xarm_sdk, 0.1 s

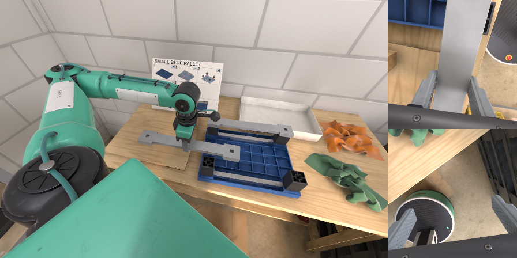R 549 -371 1044, 0 0 -100, 0 -100 0, 110. L 382 300 964, -1 1 -100, -90 -44 0, 44. Base. Head 39 46. Camera 110 51 1421, 54 44 -72, 63 -78 0
right.set_servo_cartesian([549.4, -371.2, 1044.4, 179.9, 0.0, 0.0])
right.set_gripper_position(850)
left.set_servo_cartesian([381.6, 300.0, 964.2, 179.9, 0.5, -63.9])
left.set_gripper_position(336)
base.move(0.0, 0.0, 0.0)
head.move(39.0, 45.8)

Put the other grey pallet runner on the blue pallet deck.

right.set_servo_cartesian([549.3, -371.5, 1044.7, 179.9, 0.0, 0.0])
left.set_servo_cartesian([401.1, 250.9, 963.9, 179.9, 0.5, -63.4])
left.set_gripper_position(260)
base.move(0.0, -0.1, 0.0)
